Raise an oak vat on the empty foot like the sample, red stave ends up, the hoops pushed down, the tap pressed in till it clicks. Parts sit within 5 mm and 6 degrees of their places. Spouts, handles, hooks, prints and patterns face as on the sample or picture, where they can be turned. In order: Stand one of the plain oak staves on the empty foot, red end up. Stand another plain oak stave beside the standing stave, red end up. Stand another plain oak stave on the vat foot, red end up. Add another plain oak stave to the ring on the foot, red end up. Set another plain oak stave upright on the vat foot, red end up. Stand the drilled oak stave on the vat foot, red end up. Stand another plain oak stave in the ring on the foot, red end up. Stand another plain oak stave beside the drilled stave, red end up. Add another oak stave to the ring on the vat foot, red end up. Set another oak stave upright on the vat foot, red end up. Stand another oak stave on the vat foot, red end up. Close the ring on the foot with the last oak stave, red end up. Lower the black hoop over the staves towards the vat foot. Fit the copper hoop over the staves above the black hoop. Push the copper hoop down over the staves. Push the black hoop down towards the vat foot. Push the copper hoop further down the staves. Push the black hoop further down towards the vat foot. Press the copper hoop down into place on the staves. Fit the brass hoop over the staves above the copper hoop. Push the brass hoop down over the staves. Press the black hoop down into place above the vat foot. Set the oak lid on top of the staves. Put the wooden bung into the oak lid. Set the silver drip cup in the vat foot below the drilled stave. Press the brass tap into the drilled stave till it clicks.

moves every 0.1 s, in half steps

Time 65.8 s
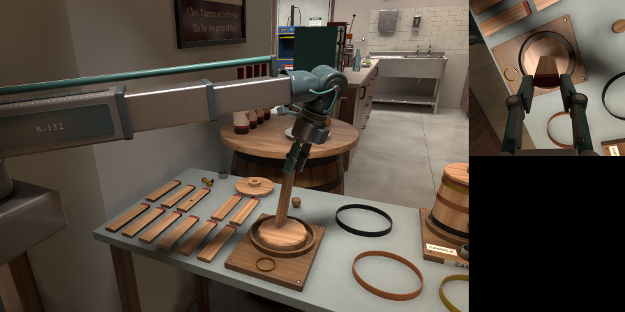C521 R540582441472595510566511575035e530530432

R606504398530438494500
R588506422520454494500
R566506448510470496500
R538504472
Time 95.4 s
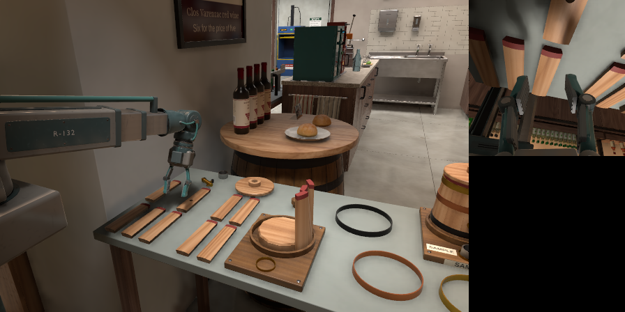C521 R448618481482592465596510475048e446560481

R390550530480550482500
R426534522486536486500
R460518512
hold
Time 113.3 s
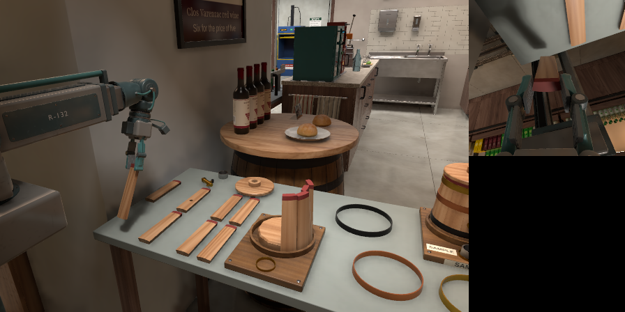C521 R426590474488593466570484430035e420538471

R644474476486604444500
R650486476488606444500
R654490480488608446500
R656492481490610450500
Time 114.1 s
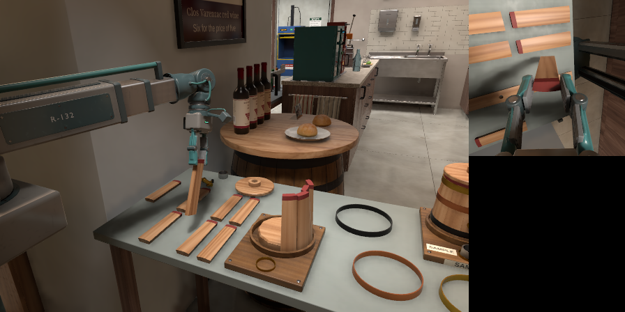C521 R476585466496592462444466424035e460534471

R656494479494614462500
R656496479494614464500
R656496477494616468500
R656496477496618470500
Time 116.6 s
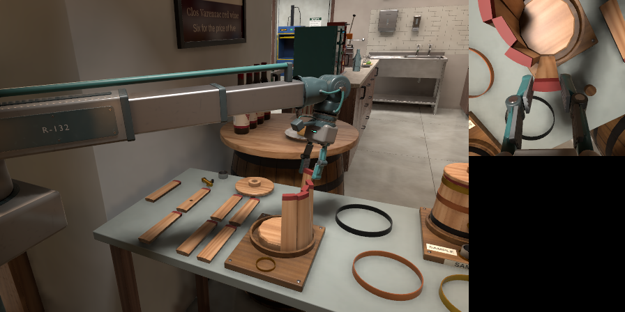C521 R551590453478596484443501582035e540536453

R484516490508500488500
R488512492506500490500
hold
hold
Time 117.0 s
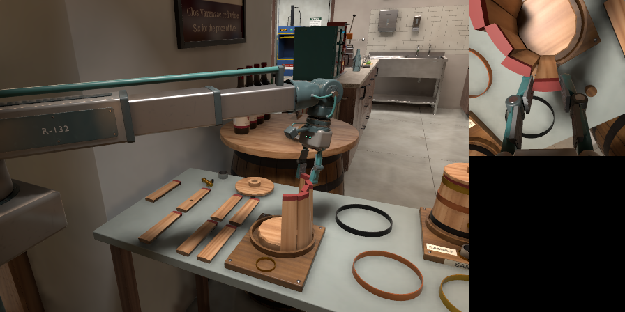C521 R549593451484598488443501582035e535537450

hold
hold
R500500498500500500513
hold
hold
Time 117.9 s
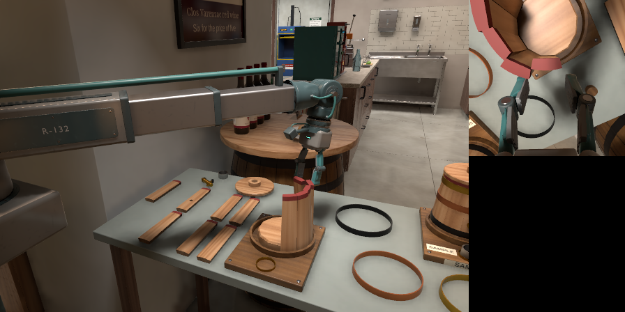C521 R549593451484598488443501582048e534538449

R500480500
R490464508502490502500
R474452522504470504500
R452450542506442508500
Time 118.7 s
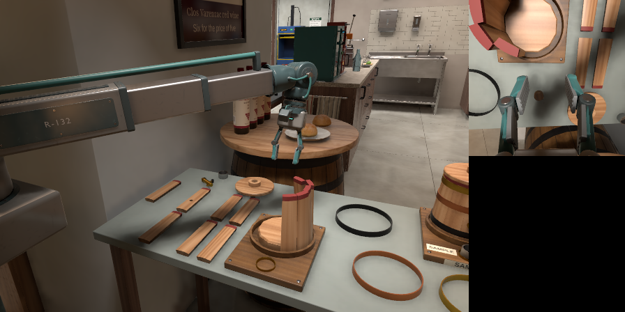C521 R533583464484597483405489530048e522529461

R414528574512388522500
R416542574512388524500
R416552572512390526500
R418556572512390526500
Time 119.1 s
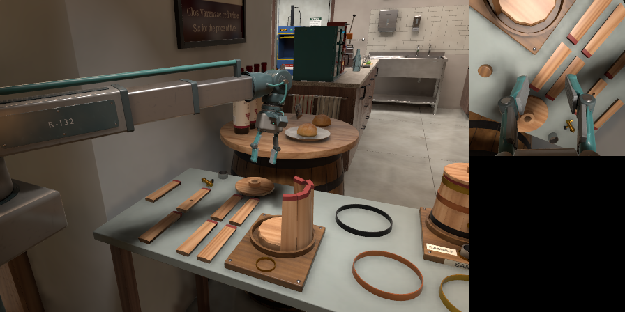C521 R519590477483596478409476466048e509535474

R418558572512390528500
R418560572512390528500
R418558574512392530500
R418558572512392532500
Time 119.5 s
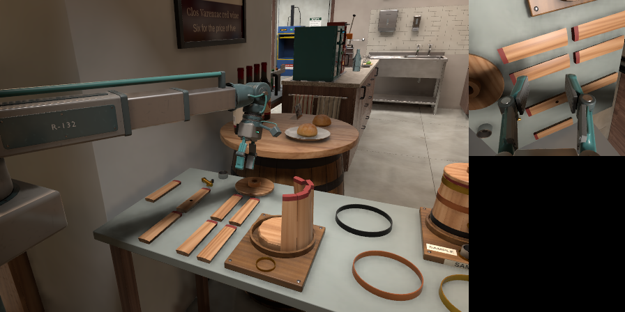C521 R505600489483595473451468419048e497544487

R418558572512392534500
R418558572514392534500
R418558574514392536500
R418558572514394536500
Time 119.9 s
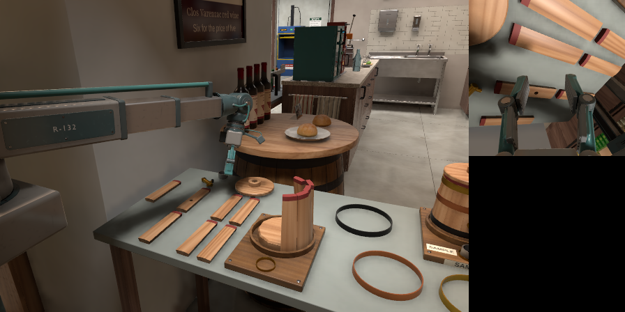C521 R492609501482593469515471405048e485553499

R418558572514394538500
R416558572514394540500
R416558574514394542500
R424554566512404538500
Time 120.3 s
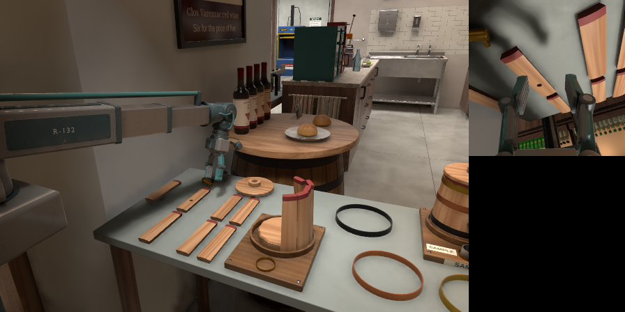C521 R478619513482592464572488432048e474562512

R438544554510422532500
R460530536506448522500
R478516520504472512500
hold
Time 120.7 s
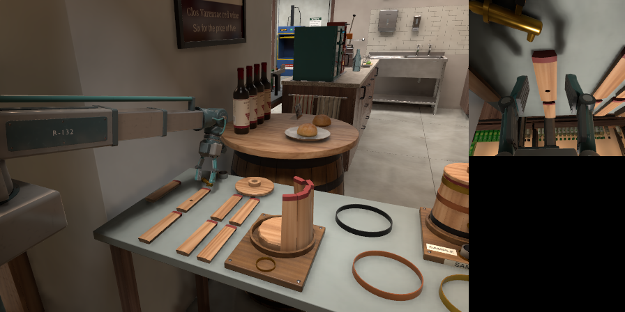C521 R471624519482591462590500456048e467568520

hold
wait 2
R500506500
R500514500
R500530500
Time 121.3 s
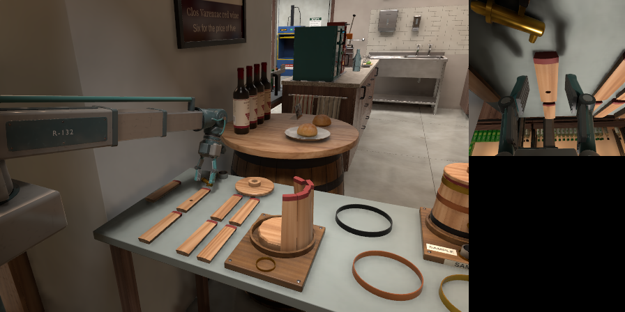C521 R470625519481591462590500456048e466569521

R500542500
R500544500
R500538500
R500522500500498500500
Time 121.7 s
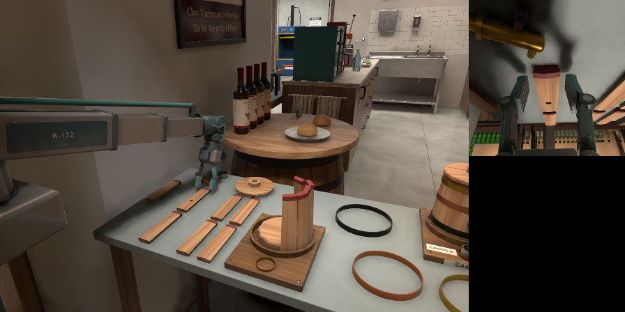C521 R470632519481591462590500456048e467575521

R500510500
hold
hold
R500500500500500500486
hold
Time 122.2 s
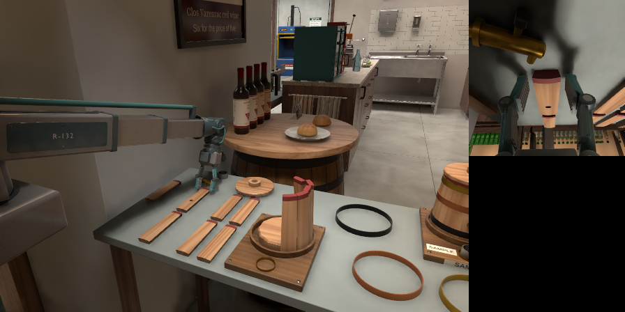C521 R470633519482591462590500457048e466576521

hold
hold
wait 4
R500498500
R498488498
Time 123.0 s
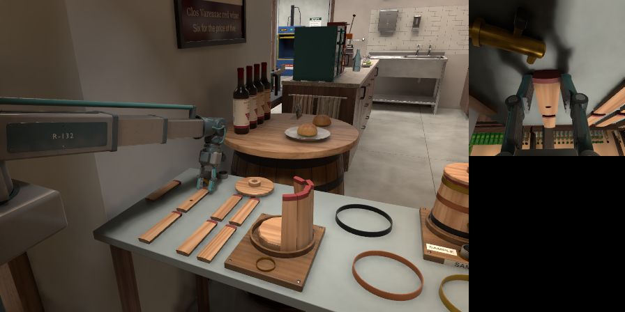C521 R471633519482591462590500457036e466576521

R498472496
R494446488
R492426482
R486416472
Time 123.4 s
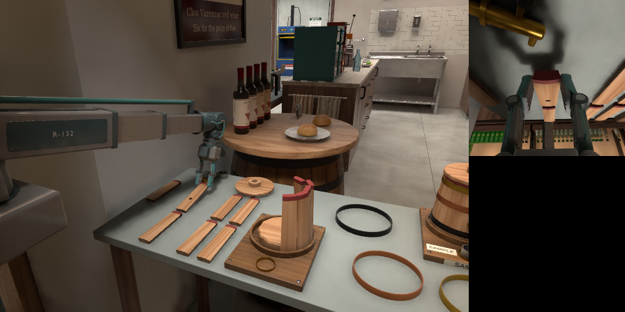C521 R470626518482591462590500457036e466570519

R482414464
R478418456
R476424450
R474438450
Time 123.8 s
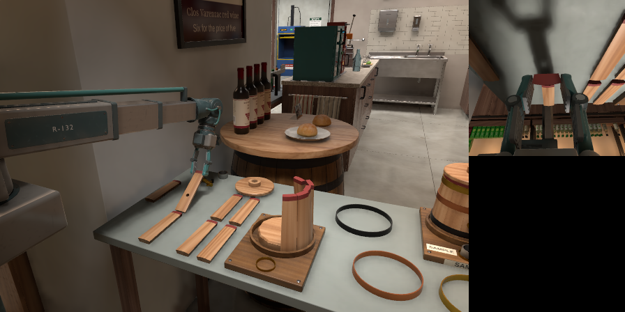C521 R467612511482591462590500457036e462557512

R476450452
R480464460
R486474470
R492484482
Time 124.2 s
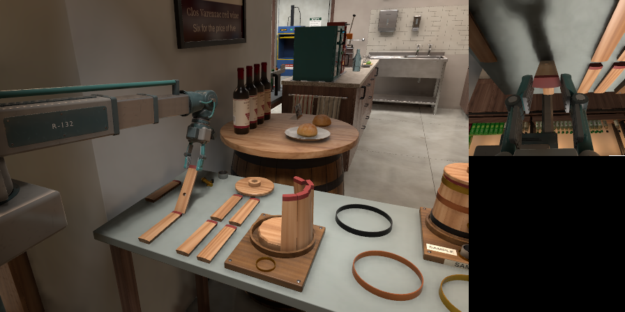C521 R463605504482591462590500457036e458551505

hold
hold
R500500500500500500490
R500500500500500500490
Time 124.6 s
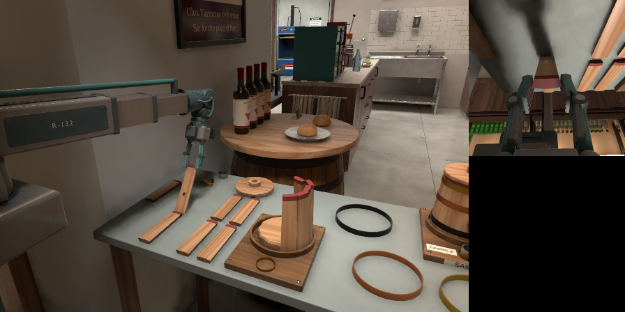C521 R463604503482591462590500457036e458550504

R500500500500500500490
hold
hold
hold
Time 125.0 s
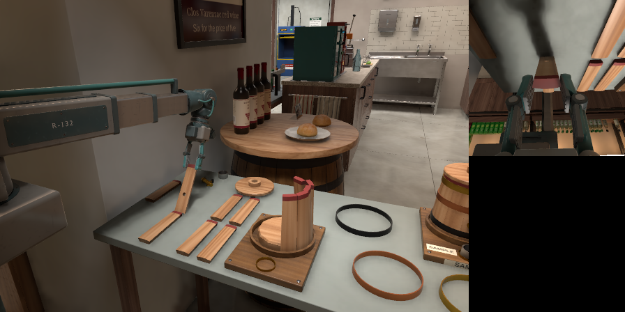C521 R463604503482591462590500457035e458550504

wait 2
R500486494502500500500
R502468486506500498500
R508442470512500494500
R518424452518500492500
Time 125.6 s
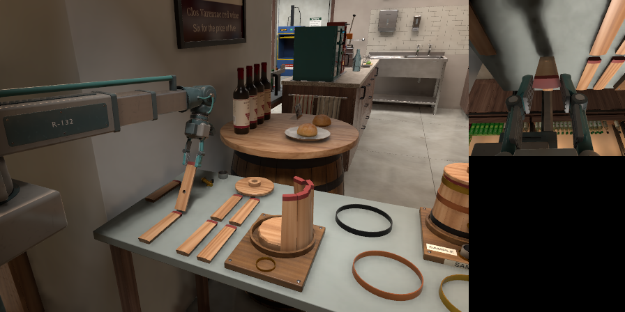C521 R463599501483592465590500457035e457546501

R538420426522500488500
R556428404526500486500
R570444384528500486500
R578458372530500486500
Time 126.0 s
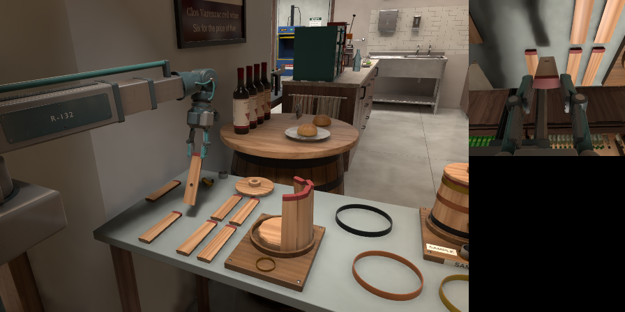C521 R471587487489597479590501457035e460533481

R582472366530500484500
R586482364530500484500
R586488362530500482500
R586492362530500484500
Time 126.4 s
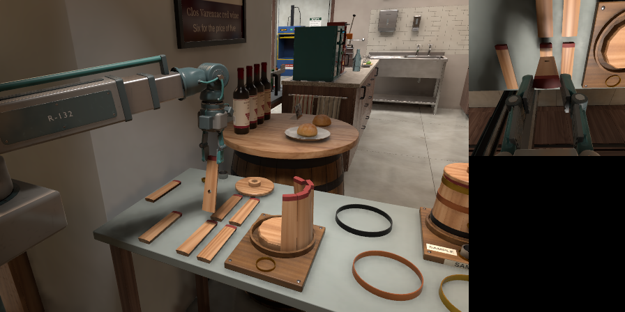C521 R485583464497600497590501457035e466529452

R586494360530500484500
R586496360530500484500
R586498360530500484500
R586500362528500484500
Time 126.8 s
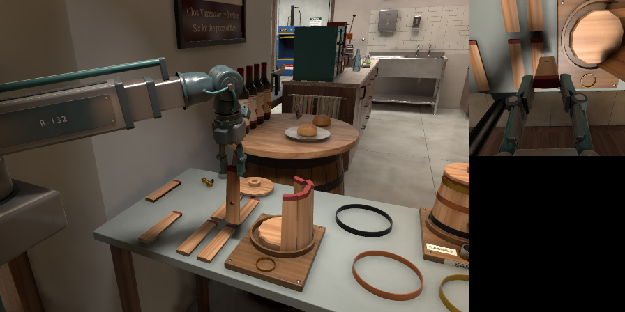C521 R500582441506599515590501457035e473529424

R584504370524500484500
R580506384520500486500
R568508410514500492500
R552508438
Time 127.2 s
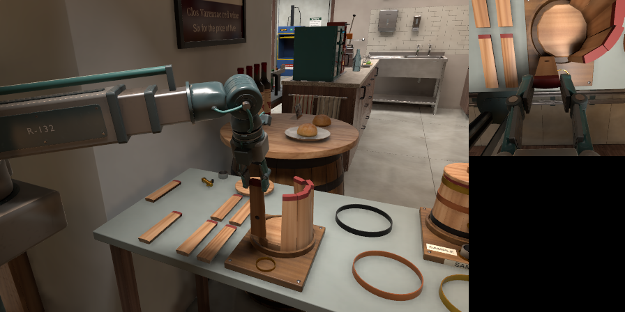C521 R513583421513595528590500457035e481531402

R532506466
hold
hold
hold
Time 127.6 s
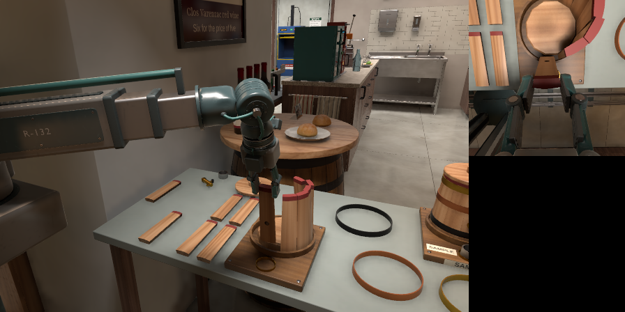C521 R517584416514595529590500457035e485532398

hold
R504504500
R510508500
R514518500
R516524500
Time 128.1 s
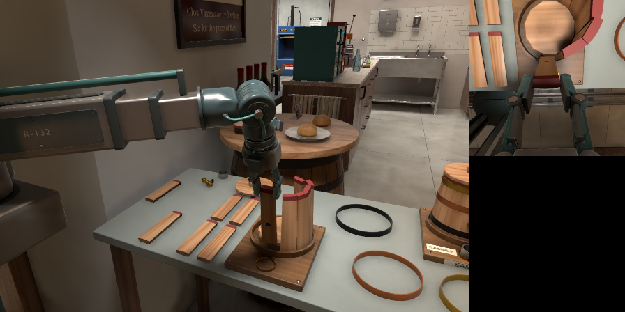C521 R519585417514595529590500457035e486533398

R514528502496502500500
R512528506494502502500
R512524514488500504500
R512520518486500506500
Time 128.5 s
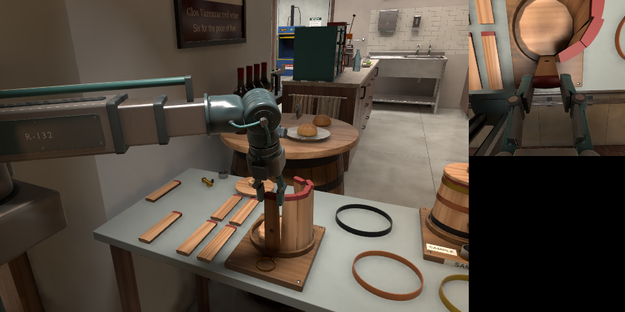C521 R521590417513596526590500457035e488536400

R510516518486500506500
R506512514488500506500
R504506510
hold
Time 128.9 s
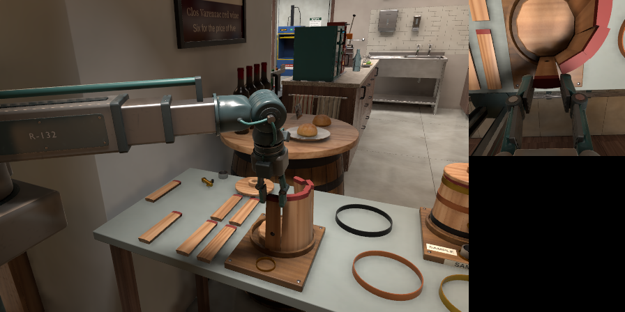C521 R522592420510598519590500457035e492537406

hold
R500500500
hold
hold
R500500500500500500513
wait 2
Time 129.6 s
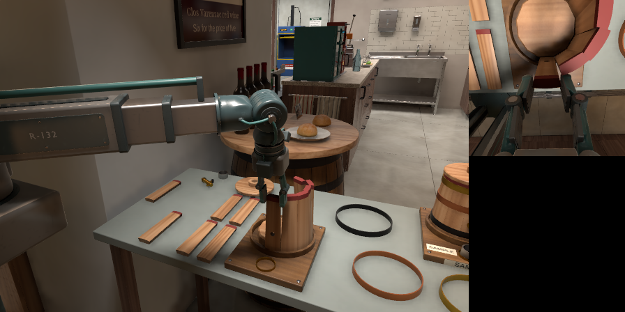C521 R522592420509598519590500457039e492537406

hold
hold
hold
R500492500
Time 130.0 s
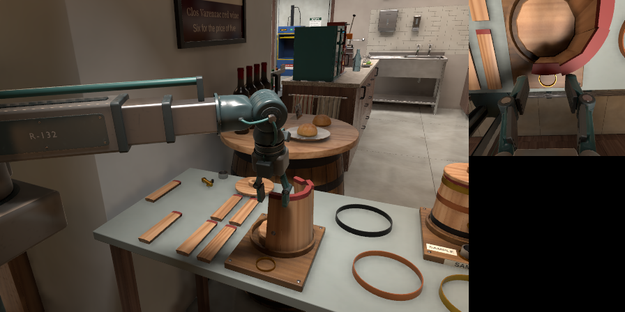C521 R522592420509598519590500457048e492537406

R500480500
R486468506498500502500
R460462516494500504500
R424468530488500506500
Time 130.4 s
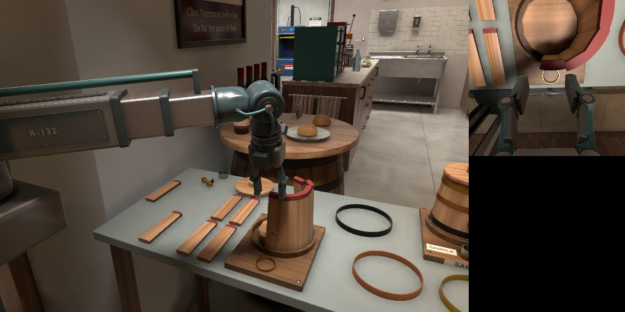C521 R519587422508598517590500457048e491533407

R390480544482500508500
R370498554478500512500
R366510562476500512500
R372526570474502512500
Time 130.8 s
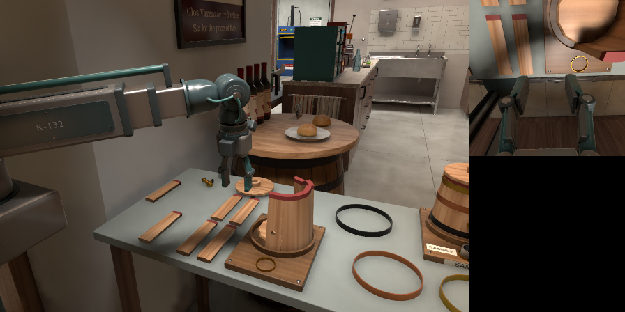C521 R498587431502600505590500457048e475531419

R382540576474502512500
R392556584476502514500
R404570590476500514500
R410578596476500514500
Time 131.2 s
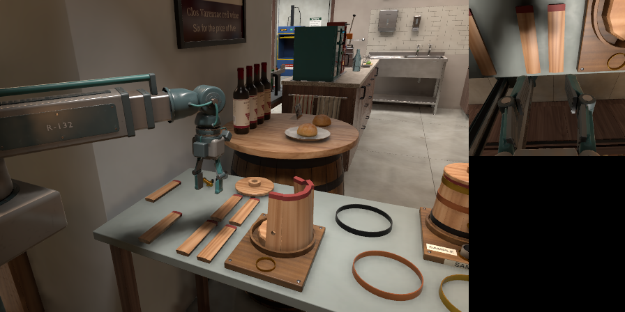C521 R480596445495599490590500456048e462538436

R412582598476500514500
R412582598476500514500
R412584598476500514500
R414584598476500512500
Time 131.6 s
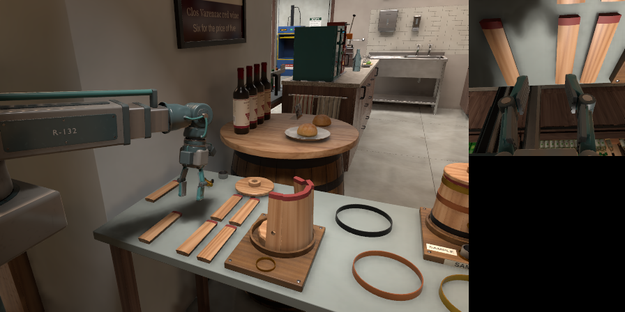C521 R465610461488596475590500456048e454551457

R414584598476502512500
R422574588480502512500
R436560572484502510500
R456540550490500508500
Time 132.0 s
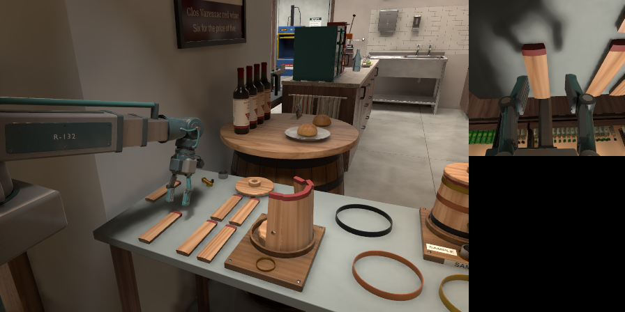C521 R452622475483591464590499456048e447564476

R476522526
R490508510498500502500
R498502502
hold
hold
